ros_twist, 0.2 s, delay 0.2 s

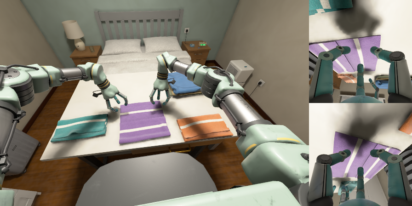R 581 -105 910, -25 14 -96, -96 11 26, 56, tips 0 -36 147, 31 18 146, -31 18 147. L 588 133 902, -10 -30 -95, 91 37 -21, 56, tips 0 36 146, 31 -18 147, -31 -18 147. Base. Head -8 48. Camera 106 -11 1432, 66 -9 -75, -14 -99 0

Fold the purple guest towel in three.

right_twist: {linear: {x: 0.034, y: 0.021, z: -0.029}, angular: {x: 0.14, y: -0.20, z: -0.56}}
right_gripper: {position: 0.056}
right_thumb: {thumb_x: 0.000, thumb_y: 0.000, thumb_z: 0.000}
right_index: {index_x: 0.000, index_y: 0.000, index_z: 0.000}
right_middle: {middle_x: 0.000, middle_y: 0.000, middle_z: 0.000}
left_twist: {linear: {x: 0.025, y: -0.010, z: -0.017}, angular: {x: 0.00, y: -0.09, z: 0.19}}
left_gripper: {position: 0.056}
left_thumb: {thumb_x: 0.000, thumb_y: 0.000, thumb_z: 0.000}
left_index: {index_x: 0.000, index_y: 0.000, index_z: 0.000}
left_middle: {middle_x: 0.000, middle_y: 0.000, middle_z: 0.000}
cmd_vel: {linear: {x: 0.000, y: 0.000}, angular: {z: 0.00}}
head: {pan: 0.00, tilt: 0.00}
